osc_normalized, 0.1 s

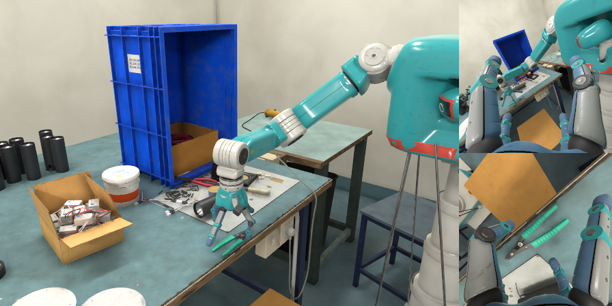R 493 -447 42, -2 -1 -100, 7 -100 1, 79, tips 0 -50 123, 96 0 109, 0 42 122, -95 0 110. L 412 59 360, -47 -88 -7, -81 40 42, 126, tips 0 73 123, 73 0 123, 0 -73 123, -73 0 123. Camera 1141 85 570, -72 -60 -35, -64 77 -1

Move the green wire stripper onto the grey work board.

[-0.001, 0.004, -0.017, 0.000, 0.000, 0.000, -0.02, 0.000, 0.014, -0.006, 0.000, 0.000, 0.000, 0.000, 0.007, 0.011, 0.000, 0.000, 0.000, 0.000, 0.000, 0.000, 0.000, 0.000, 0.000, -1.00, 0.000, 0.000, 0.000, 0.000, 0.000, 0.000, 0.000, 0.000, 0.000, 0.000, 0.000, 0.000]
